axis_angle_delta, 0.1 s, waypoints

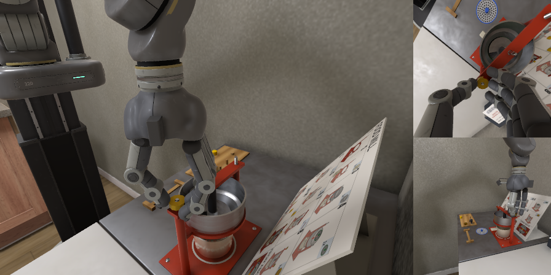R 687 74 198, 0 0 -100, 69 73 0, 22, tips 0 -22 176, 30 18 177, 0 23 178, -30 18 177. Base. Camera 943 -73 426, -69 59 -41, 67 74 -5

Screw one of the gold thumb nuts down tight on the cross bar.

position: 0.0 0.0 0.0; rotation: 0.00 0.00 -1.00 39.2; gripper: 0.7; thumb: 0.0 0.6 -0.2; index: 0.0 0.0 0.0; middle: 0.0 -0.8 -0.2; ring: 0.0 -0.1 0.0
base: 0.0 0.0 0.0
